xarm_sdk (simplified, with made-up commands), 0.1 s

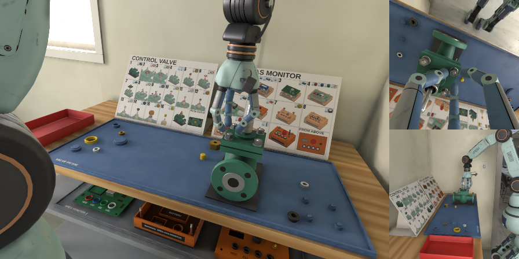R 373 -163 1043, -1 1 -100, 11 99 1, 27, tips 0 -21 147, 19 11 147, -19 11 146. Base. Camera -106 -242 1238, 86 30 -41, 36 -93 6
arm.set_servo_cartesian([373.2, -163.0, 1043.2, 179.7, -0.3, 173.9])
arm.set_gripper_position(164)
arm.move_thumb(0.0, -21.5, 147.0)
arm.move_index(19.0, 11.0, 146.7)
arm.move_middle(-18.8, 10.8, 146.5)
base.move(0.0, 0.0, 0.0)

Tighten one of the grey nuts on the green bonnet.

arm.set_servo_cartesian([374.2, -163.0, 1031.2, 179.7, -0.3, 175.9])
arm.set_gripper_position(181)
arm.move_thumb(0.0, -23.5, 147.0)
arm.move_index(19.7, 10.4, 146.0)
arm.move_middle(-19.3, 11.7, 145.9)
